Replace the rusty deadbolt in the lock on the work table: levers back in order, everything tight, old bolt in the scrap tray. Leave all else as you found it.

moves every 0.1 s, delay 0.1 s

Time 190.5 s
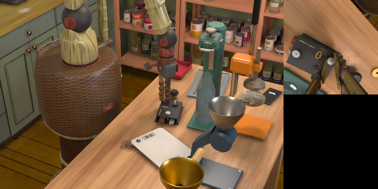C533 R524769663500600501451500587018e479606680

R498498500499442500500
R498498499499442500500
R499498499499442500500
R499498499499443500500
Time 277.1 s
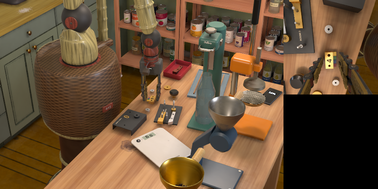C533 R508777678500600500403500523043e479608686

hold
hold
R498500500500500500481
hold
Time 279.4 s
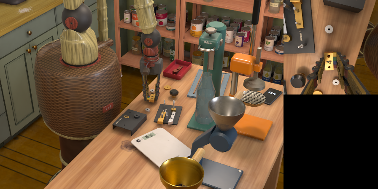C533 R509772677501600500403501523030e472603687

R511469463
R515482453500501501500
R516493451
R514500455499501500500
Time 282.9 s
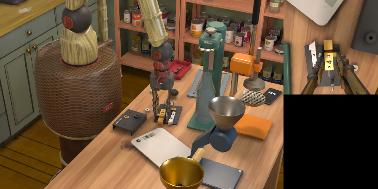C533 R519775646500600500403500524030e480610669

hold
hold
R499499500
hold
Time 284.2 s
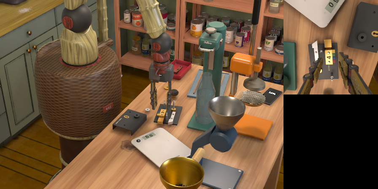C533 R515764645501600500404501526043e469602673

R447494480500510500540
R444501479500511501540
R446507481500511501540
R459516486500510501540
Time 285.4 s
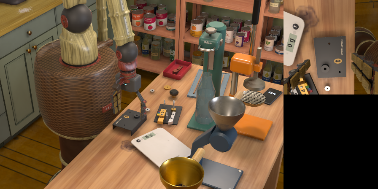C533 R486769634501600500413501549108e459603665

R499519500500499500500
R498521500
R499515500
R499507501
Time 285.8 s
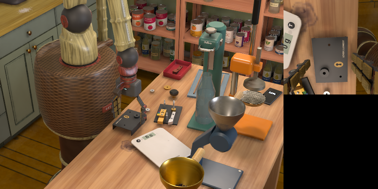C533 R486776634501600500412500548108e463608660

hold
R499498500
R499499500500500500477
hold
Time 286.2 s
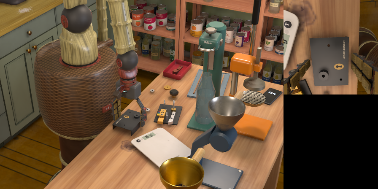C533 R485777635501600500412501548108e464609660

hold
hold
R499498500
hold
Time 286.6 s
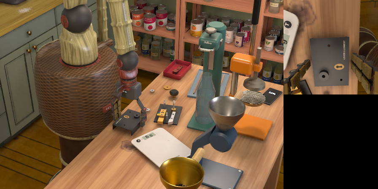C533 R486777634500600500412500548102e464609660

hold
hold
hold
R499499500500500500495
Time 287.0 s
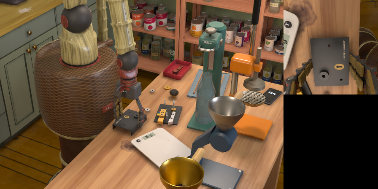C533 R486777634501600500412500548089e464609660

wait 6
R499494500
R499487500
R501473501500498500500
R504462503500496500500
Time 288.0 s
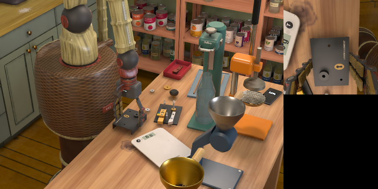C533 R486774634500600500412500548089e461605663

R517456508500494500500
R531460513500493500500
R545473518501492500500
R552487521501492499500
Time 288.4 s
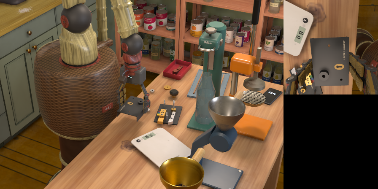C533 R494759638500600499408500540089e458598674

R554496522501491499500
R552499521501491499500
R546502520501492499500
R539505517501494498500
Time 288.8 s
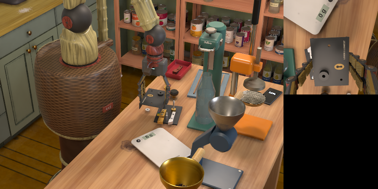C533 R516758646499600500404499529089e469600676

R526512511501496498500
R514518506
R504519502500499499500
R500514500
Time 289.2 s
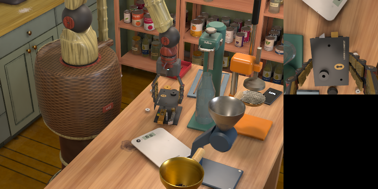C533 R526764650500600500403500524089e477605675

R498507500
hold
hold
hold
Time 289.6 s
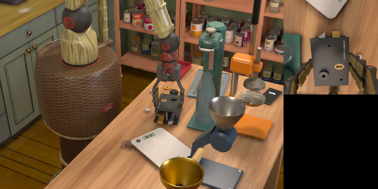C533 R526768650501600500403501524089e479607674

R500498500
R500500500
R499502500
R499503500
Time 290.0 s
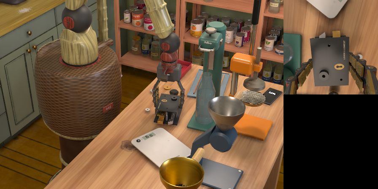C533 R526768650501600500403501524089e480607674

R499504500
R499504500
R499504500
R499503500
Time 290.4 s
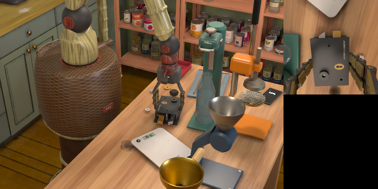C533 R526771650501600500403501524089e481609673

R498503500
R498503500
R499497500
R498497500
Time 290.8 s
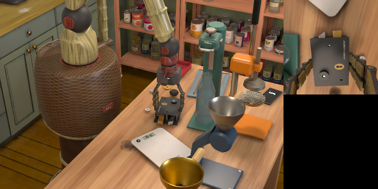C533 R526772650501600500403501524089e482610673

hold
hold
hold
hold
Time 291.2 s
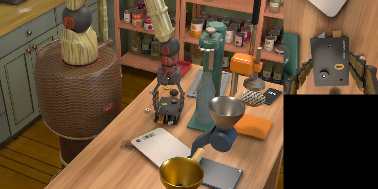C533 R526772650501600500403501524089e482609673

hold
R499499500500499500500
R499500501
R499502501
R498502500
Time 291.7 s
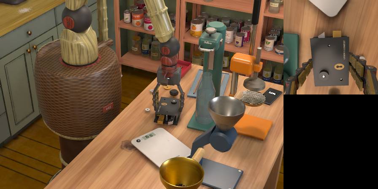C533 R526772651500600500403500523089e482610673

R498503500
R499503500
R499504500
R499503500
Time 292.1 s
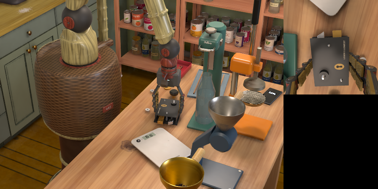C533 R526775651500600500403500523089e484612672

R499501500
hold
hold
R499499500501500500519
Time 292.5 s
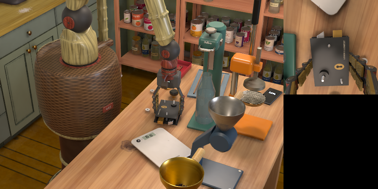C533 R526776651500600500403500523089e484612672

hold
hold
R498499500
hold
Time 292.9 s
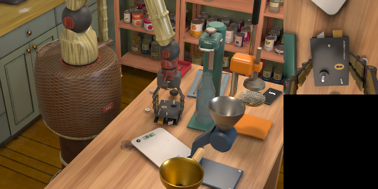C533 R526776650500600500403500523094e485612672

hold
hold
hold
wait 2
R499490500
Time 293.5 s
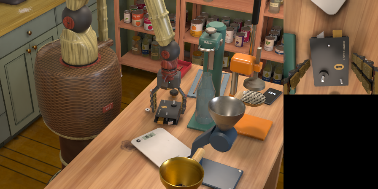C533 R526776650500600500403500523108e485612671

R499481500
R499473500
R496472501500499499460
R488474504500494500460
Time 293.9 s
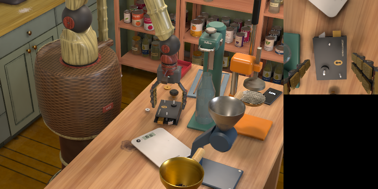C533 R526767651501600500403501523108e479607674

R479479506500488500460
R466488511500481500500
R458497513500477500460
R458509514500473501460
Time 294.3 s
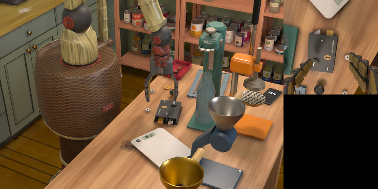C533 R514762655501600500400501499088e468601678

R465519512500472501460
R478525507500474501460
R489524503500478500461
R496514501500486500500
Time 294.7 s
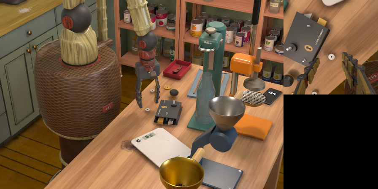C533 R504771658501600501407501463052e470604676

hold
hold
R498498500
hold
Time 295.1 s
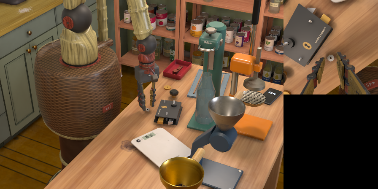C533 R504773658501600501409501458031e471605676

hold
hold
hold
hold
R499505500
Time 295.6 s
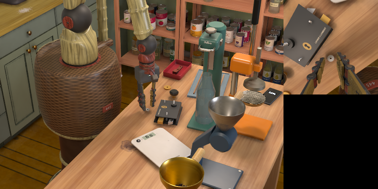C533 R504773658500600501409501459031e471605676

R499511500
R499512500
R499508500
R499503500
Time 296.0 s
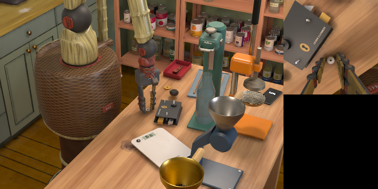C533 R504777658500600501409501459031e475609674

hold
hold
R499499500500500500480
R499499500
